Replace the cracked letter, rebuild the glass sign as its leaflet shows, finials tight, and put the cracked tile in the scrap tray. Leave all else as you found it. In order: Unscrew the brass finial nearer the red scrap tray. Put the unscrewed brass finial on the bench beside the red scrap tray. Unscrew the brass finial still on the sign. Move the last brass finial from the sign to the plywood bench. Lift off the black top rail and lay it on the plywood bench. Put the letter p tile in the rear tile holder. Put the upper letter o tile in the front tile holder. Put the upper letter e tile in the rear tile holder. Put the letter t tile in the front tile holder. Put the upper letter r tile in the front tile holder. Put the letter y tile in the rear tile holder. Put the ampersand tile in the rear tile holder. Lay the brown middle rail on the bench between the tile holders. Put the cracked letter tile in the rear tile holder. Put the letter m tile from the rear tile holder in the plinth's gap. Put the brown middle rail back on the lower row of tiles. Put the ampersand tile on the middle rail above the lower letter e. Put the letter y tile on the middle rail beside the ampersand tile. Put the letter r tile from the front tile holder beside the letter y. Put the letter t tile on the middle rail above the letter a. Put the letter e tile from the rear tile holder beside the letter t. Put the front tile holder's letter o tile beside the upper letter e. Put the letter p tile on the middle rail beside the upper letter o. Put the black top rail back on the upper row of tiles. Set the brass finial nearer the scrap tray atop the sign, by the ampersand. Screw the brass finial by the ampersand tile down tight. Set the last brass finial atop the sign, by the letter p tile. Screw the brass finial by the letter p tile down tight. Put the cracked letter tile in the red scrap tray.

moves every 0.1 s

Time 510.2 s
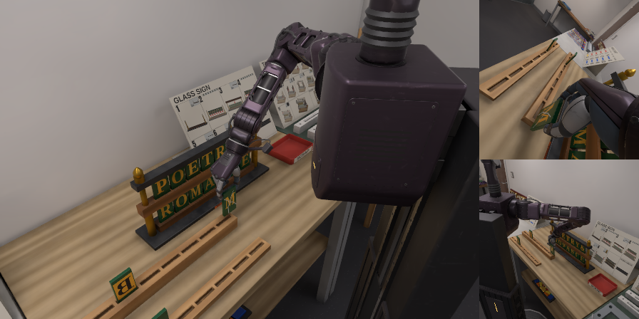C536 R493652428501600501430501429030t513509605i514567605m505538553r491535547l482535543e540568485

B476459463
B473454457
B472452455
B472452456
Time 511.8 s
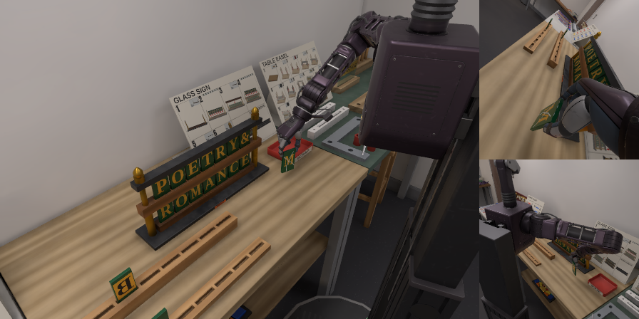C536 R539652475500600500415500447030t514510605i512567605m505538553r491536547l482535543e600568519

hold
hold
hold
R504499511500505500500
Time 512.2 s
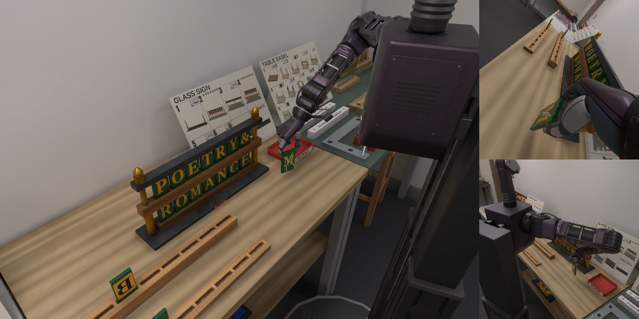C536 R539651475500600500415500447030t514510605i512567605m505538553r491536547l482535543e600568519

R509498524500512500500
R514497537500521500500t499516497i502483497
R517497544500529500500
R518498548500535500500
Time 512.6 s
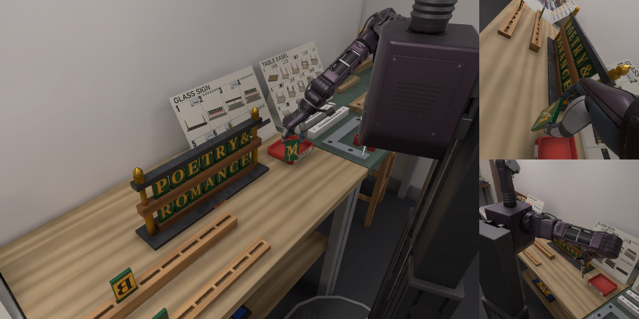C536 R544651491500600499402500478030t513510604i512567605m505538553r491536547l482535543e612565518

R517498549501538501500
R516498548501540501500
R516498547500540500500
R517499548500539500500
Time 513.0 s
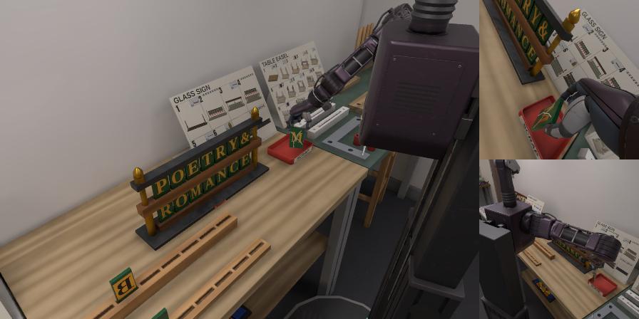C536 R551650511500600499406500533030t512510604i512567605m505538553r491536547l482535543e622562515

R517501548501537500500
R515502543501530500500
R512504535501521500500
R508505525501514500500
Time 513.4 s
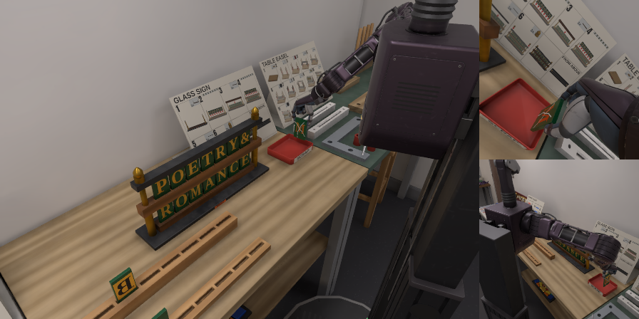C536 R557652528499600500425499566030t512510604i512567605m505538553r491536547l482535543e624561514

R505505515500508500500
R502502507500503500500
hold
R499499499501500500500
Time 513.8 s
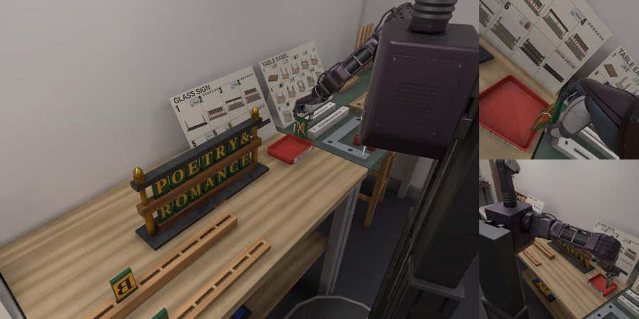C536 R558653531499600500428499569030t512510604i512567605m505538553r491536547l482535543e624561514

hold
hold
R497508498
R496515497499499500500
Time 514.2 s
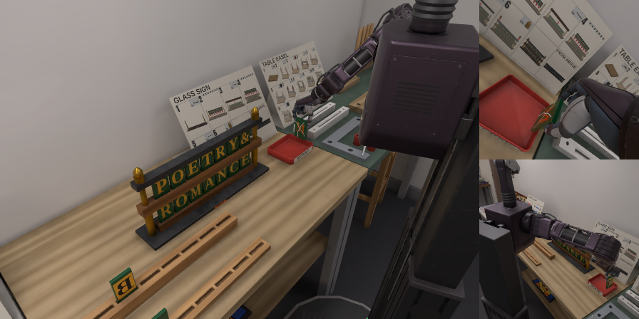C536 R558655531499600500428499569030t512510604i512567605m505538553r491536547l482535543e623562515

R495520497499498501500
R495519498
R496516498499499500500
R497511498500499500500
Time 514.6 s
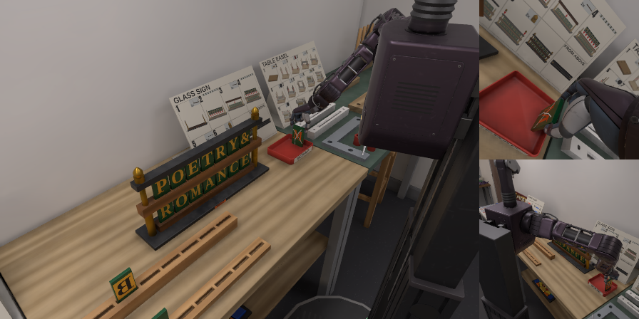C536 R556662530498600499426500568030t512510604i512567605m505538553r491536547l482535543e617565517

R497505497502499498500
R496501495504500496500
R495500494506500495500
R495500494506500495500
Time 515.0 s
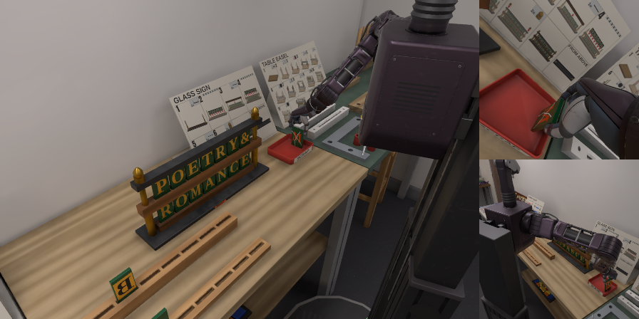C536 R555663529503600505426499567030t512510604i512567605m505538553r491536547l482535543e614567517

R495501494506500495500
R495501494506500495500
R495501493506500494500
R494501494506500494500
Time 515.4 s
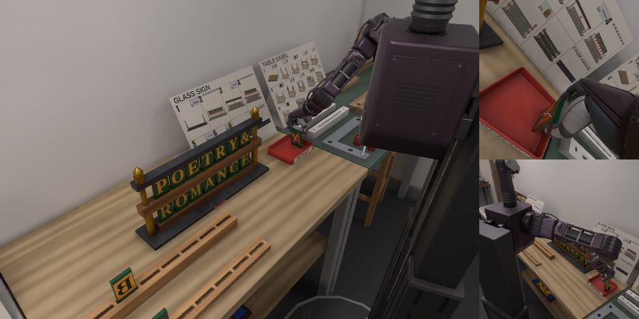C536 R553663527511599513426499567030t512510604i512567605m505538553r491536547l482535543e610569518

R495501494506500494500
R495501494506500495500
R495502494506500495500e483504502
R495502494506500494500
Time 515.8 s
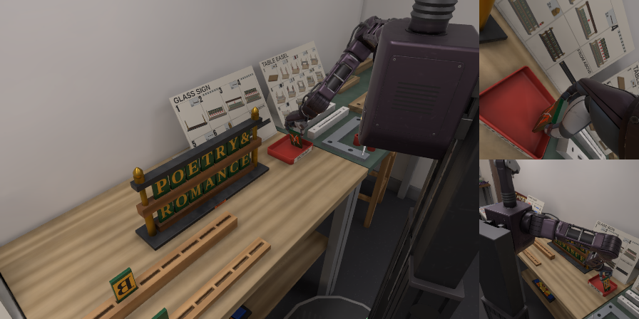C536 R551664525518596521426499567030t512510604i512567605m505538553r491536547l482535543e604571518

R495502494506500494500
R495502494506500495500
R494503493505500495500
R493505492505500495500
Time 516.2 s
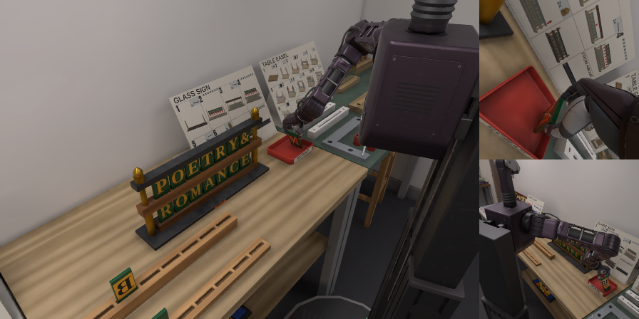C536 R549665523525593529426499567030t512509604i512567605m505538553r491536547l482535543e597574519

R490508489
R488511487
R488515486
R490517488
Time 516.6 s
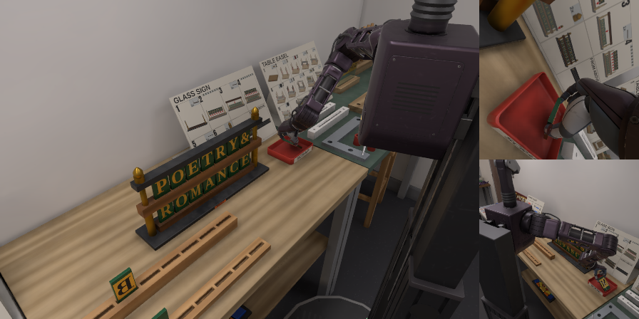C536 R545670518527591530426499567030t512510604i512567605m505538553r491536547l482535543e589579517

R492519489
R493519491
R495518494
R497515496
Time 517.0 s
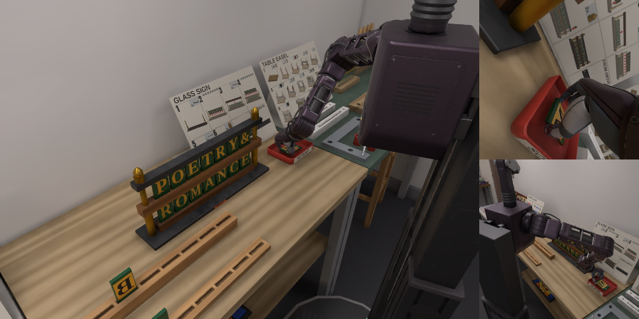C536 R543678516527591530426499567030t512509604i512567605m505538553r491536547l482535543e583585515

R498508497
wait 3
Rt500508499i501492499
R500499500t499500500i499500500
Rt500498500i500502500
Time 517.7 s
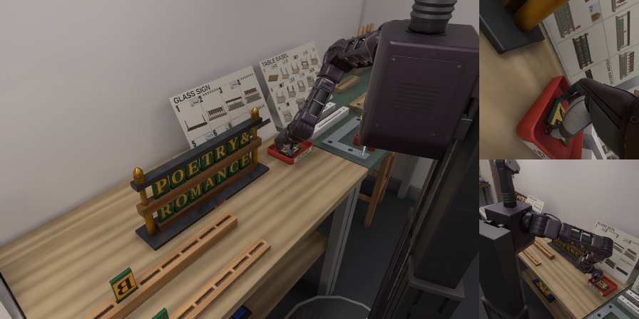C536 R542679515527592530426499567032t511508604i511568605m505538553r491536547l482535543e582587514

Rt500496500i500504500
Rt501491500i501510500m500499502r500500501l500500501
Rm500500505r500499504l501498502
Rt501496500i501506500m500499506r500499503l500498504
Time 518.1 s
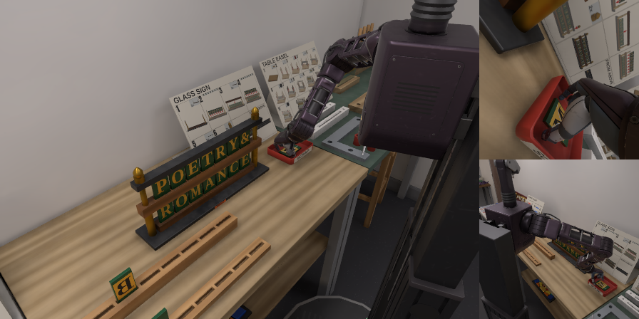C536 R542679515527592530426499567044t512500604i512577605m505537556r492535549l482534544e582587514

Ri500501500m500499506r500498505l500499503
Rt500501500m500500504r500500503l500500502
Rm500500503r500501503l500501503
Rr500500502
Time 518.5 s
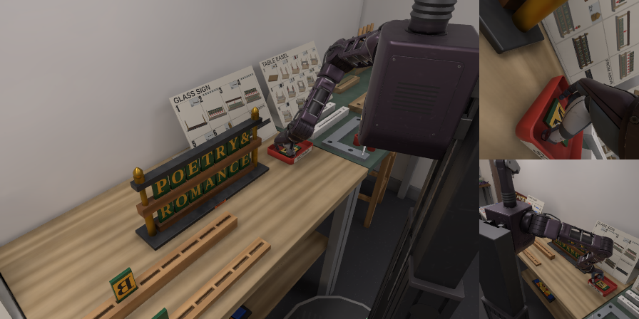C536 R542679515527592530426499567044t512501604i512577605m505536562r492535553l482534548e582587514

Rl500500501
R500494499l500500501
R500485499r500499501e503490504
R500478499t500501500e506485506
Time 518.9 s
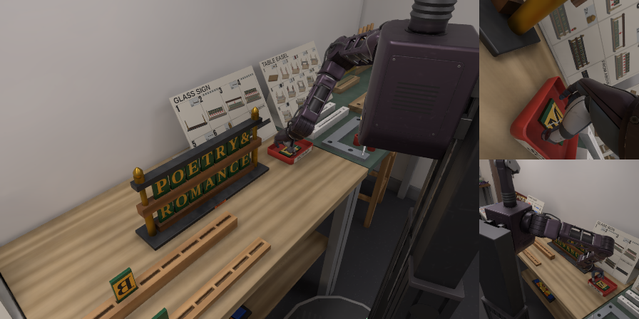C536 R542675515526592530426499567043t512501604i512577605m505536562r492534555l481534549e583585515

R500476499e508485506
R502472497499500501500l501499501e514483507
R504467492496500503500
R506460488493500506500
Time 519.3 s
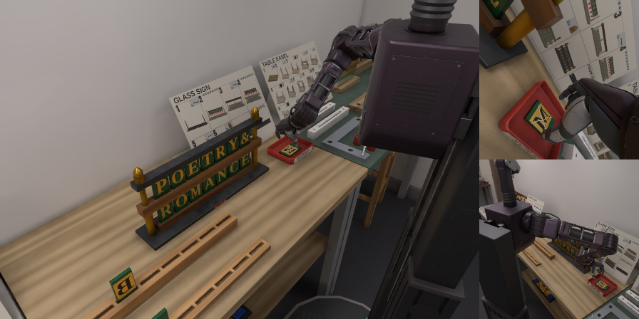C536 R543663513524593527426500567043t512502604i512577605m505536562r492533555l482533550e588578517

R508453486490500509500
R508449484488500511500
R509450484486500512500
R509455484487500511500
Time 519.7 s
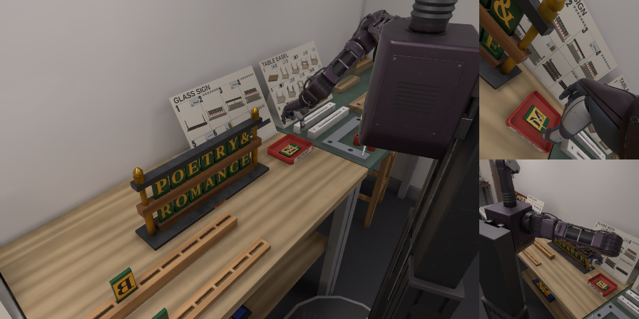C536 R546643507509599510426500567043t512502604i512577605m505536562r492533555l482533550e607567519

R508461485490500509500
R505471487492500506500
R503483490495500504500
R502492493497500502500
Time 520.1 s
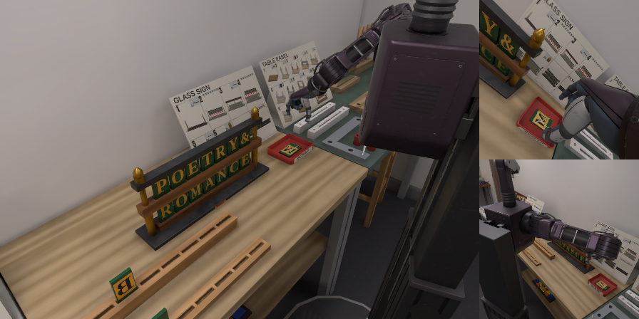C536 R549633502501600501426500567043t512502604i512577605m505536562r492533555l482533550e620561516

hold
hold
hold
hold
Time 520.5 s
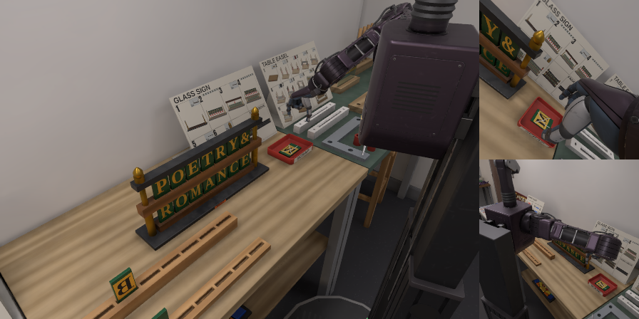C536 R549633502501600500426500567043t512502604i512577605m505536562r492533555l482533550e621561515

hold
hold
hold
hold
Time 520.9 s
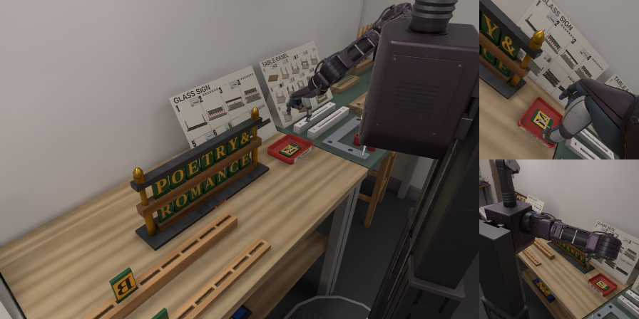C536 R549633502501600500426500567043t512502604i512577605m505536562r492533555l482533550e621561515

done
